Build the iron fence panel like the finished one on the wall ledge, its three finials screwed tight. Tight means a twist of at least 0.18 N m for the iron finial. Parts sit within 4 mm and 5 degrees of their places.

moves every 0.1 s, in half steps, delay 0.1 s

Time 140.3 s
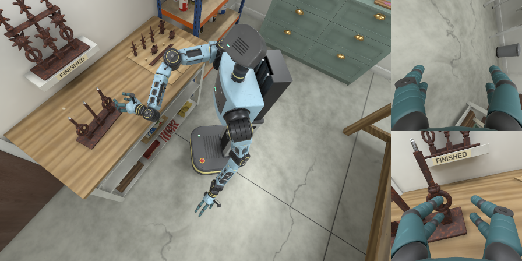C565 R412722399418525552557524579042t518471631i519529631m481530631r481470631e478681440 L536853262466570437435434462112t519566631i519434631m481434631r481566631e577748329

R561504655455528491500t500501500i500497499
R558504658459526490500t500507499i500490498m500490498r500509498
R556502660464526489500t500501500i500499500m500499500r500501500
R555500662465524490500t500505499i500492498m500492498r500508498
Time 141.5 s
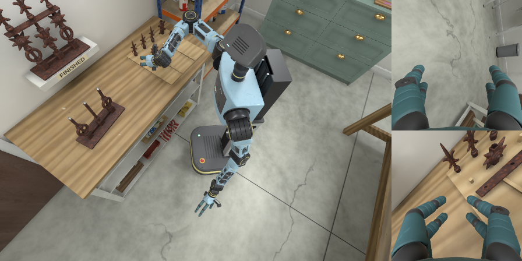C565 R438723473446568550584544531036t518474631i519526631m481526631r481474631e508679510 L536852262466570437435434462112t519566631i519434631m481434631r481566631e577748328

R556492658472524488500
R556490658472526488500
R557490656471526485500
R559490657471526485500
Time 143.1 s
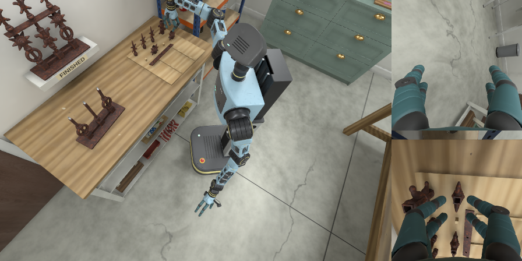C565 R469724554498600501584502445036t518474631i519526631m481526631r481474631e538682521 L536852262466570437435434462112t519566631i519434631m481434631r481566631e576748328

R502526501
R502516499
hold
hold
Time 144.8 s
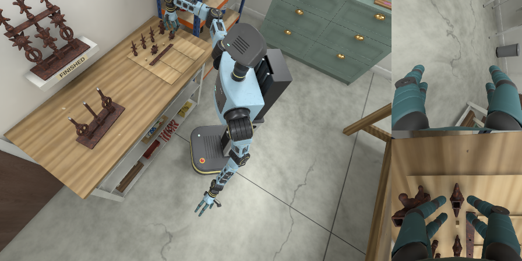C565 R469728554500600500582500443036t518474631i519526631m481526631r481474631e538683521 L536852262466570437435434462112t519566631i519434631m481434631r481566631e576748328

R502554499
R502554499
R502548499
R501532498
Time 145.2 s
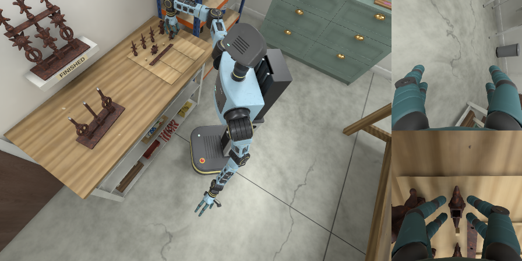C565 R469737554500600500582500443036t518474631i519526631m481526631r481474631e538683521 L536852262466570437435434462112t519566631i519434631m481434631r481566631e576748328

R501518498
hold
Rt500506500i500495500m500495500r500506500
hold
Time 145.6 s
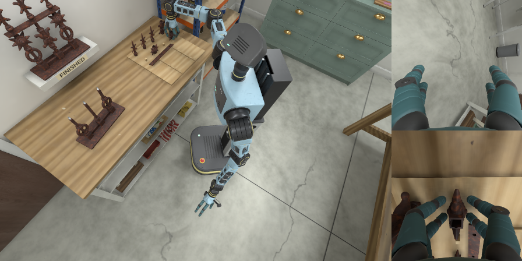C565 R469740554500600500582500443036t518474631i519526631m481526631r481474631e538683521 L536852262466570437435434462112t519566631i519434631m481434631r481566631e576748328

R502498499t500506500i500495500m500495500
Rt500506500i500495500m500495500r500506500
Rt500506500i500495500m500495500r500505500
Rt500506500i500495500m500495500r500506500
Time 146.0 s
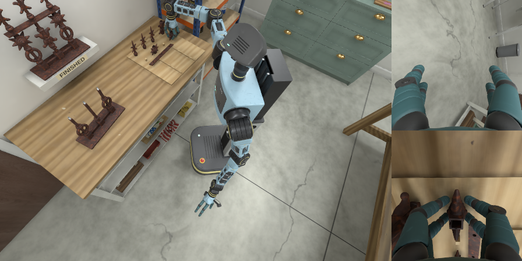C565 R469740554500600500582500443021t518482632i519519631m481520631r481481631e539683521 L536852262466570437435434462112t519566631i519434631m481434631r481566631e576748328

Rt500506500i500495500m500495500r500506500
Rt500501500i500499500m500499500r500503500
Rt500511495i500483493m500484494r500515493
Rt500521489i500468483m500469484r500530483
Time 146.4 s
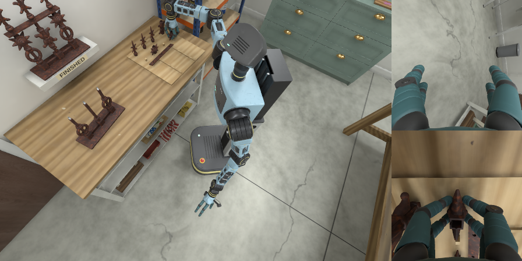C565 R469740554500600500582500443016t518485632i519518632m481518632r481485632e539683521 L536852262466570437435434462112t519566631i519434631m481434631r481566631e576748328

Rt500527483i500460472m500460473r500538473
Rt500526485i500460473r500537475
hold
Rt500524486
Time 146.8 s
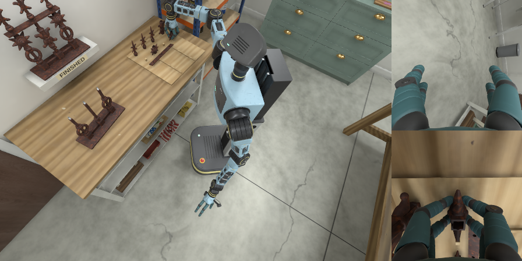C565 R469741554500600500582500443011t519488630i519516631m481515631r481487630e539683521 L536852262466570437435434462112t519566631i519434631m481434631r481566631e576748328

Ri500461474
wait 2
R501478498
R501458496500502500500
R500438494503504505500
R498428485504506514500
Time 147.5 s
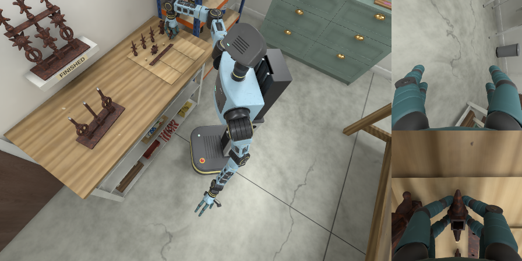C565 R469737554500600500582500442011t519488630i519516631m481515631r481487630e539683521 L536852262466570437435434462112t519566631i519434631m481434631r481566631e576748328

R486424456509512526500
R472426423511516534500e554518501
R457434390510520536500e548520499
R447446366506520535500e527514500
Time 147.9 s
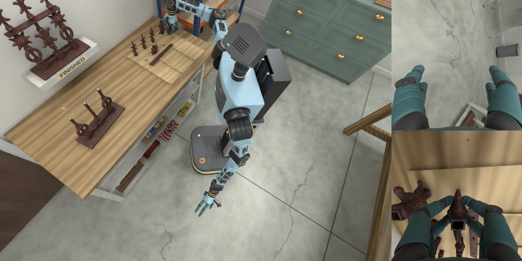C565 R466726547487599505577514438011t519488630i519516631m481515631r481487630e546685521 L536852262466570437435434462112t519566631i519434631m481434631r481566631e576748328

R443458352502518528500e504506499
R443464346500518521500
R444466342496516513500
R446464341494516507500
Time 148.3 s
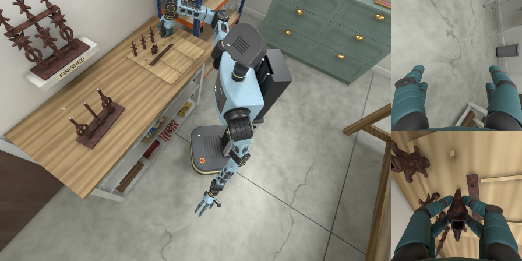C565 R457719525473596510567527431011t519489630i519516631m481515631r481487630e545685521 L536852262466570437435434462112t519566631i519434631m481434631r481566631e576748328

R449458339491516502500t499523487i501461473m501462473r501536476
R453454340491516495500
R456446343488518490500
R460440345488518484500
